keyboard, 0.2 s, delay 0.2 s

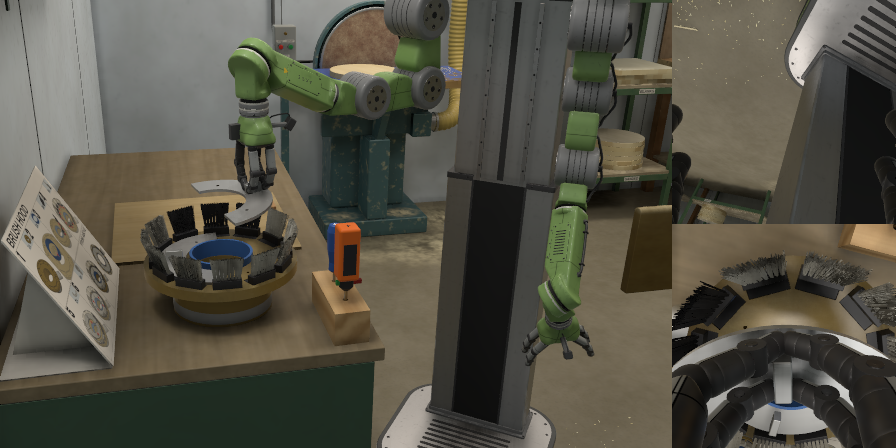R -158 485 1423, 0 100 1, 50 1 -87, 0, tips 19 -4 144, 18 5 144, -18 10 146, -18 -11 146. L 557 934 1522, 23 85 48, -97 23 6, 126, tips 18 74 147, 18 -74 147, -18 -74 147, -18 74 147. Base. Camera 1577, 1 37 93, 100 -2 0

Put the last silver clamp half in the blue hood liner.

R> d7 f17 s6 e4
